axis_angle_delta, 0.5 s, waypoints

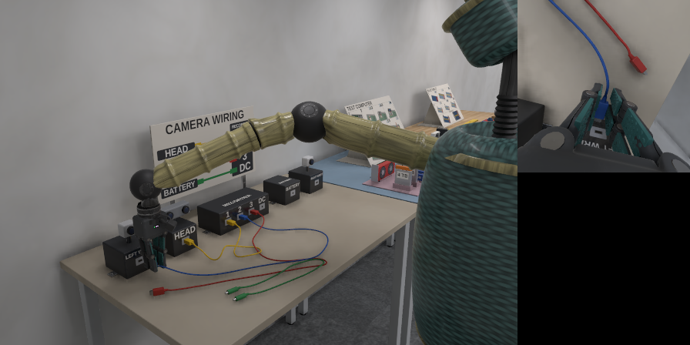R 834 298 876, -1 0 -100, 5 100 0, 17. Base. Camera -122 969 1485, 61 -73 -30, -77 -63 -3

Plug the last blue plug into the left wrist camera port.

position: 1.7 0.7 -0.1; rotation: 0.39 0.60 -0.70 0.7; gripper: 0.0
base: 0.0 0.0 0.0
